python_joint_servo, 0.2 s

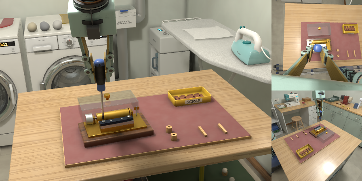R joints 27 30 103 -28 44 90, 667 -455 246, -6 -34 -94, -99 14 2, 30. Torso joints 145. Camera 755 580 652, -17 -90 -41, -98 20 -3
arm.servo_j([0.477, 0.530, 1.792, -0.492, 0.776, 1.574])
arm.gripper.move(0.030)
torso.move(0.145)

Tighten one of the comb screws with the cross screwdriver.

arm.servo_j([0.474, 0.540, 1.785, -0.494, 0.789, 1.592])
arm.gripper.move(0.000)
